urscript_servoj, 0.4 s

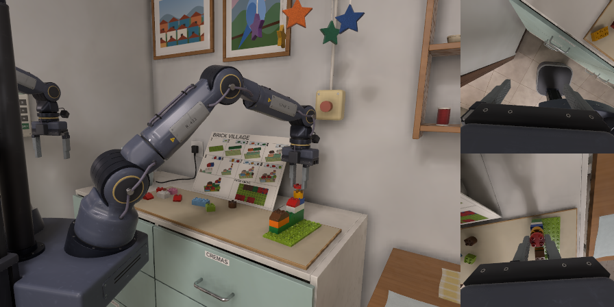R joints 38 35 -9 57 -9 74 -14, 427 -618 138, 0 0 -100, -50 -87 0, 31. L joints -18 2 -15 111 -21 70 11, 358 259 213, 0 0 -100, 0 -100 0, 110. Torso joints 536. Base. Camera -544 -595 400, 96 21 -17, 21 -98 0
servoj([0.6705, 0.6033, -0.1638, 1.0017, -0.1557, 1.2933, -0.2476]) # right
rq_move(184) # right
servoj([-0.3078, 0.0292, -0.2562, 1.9425, -0.3669, 1.2133, 0.1887]) # left
rq_move(0) # left
set_torso([0.536])
set_base([0.000, 0.000, 0.0000])

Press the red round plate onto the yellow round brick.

servoj([0.6755, 0.6171, -0.1642, 1.0155, -0.1540, 1.2656, -0.2476]) # right
rq_move(255) # right
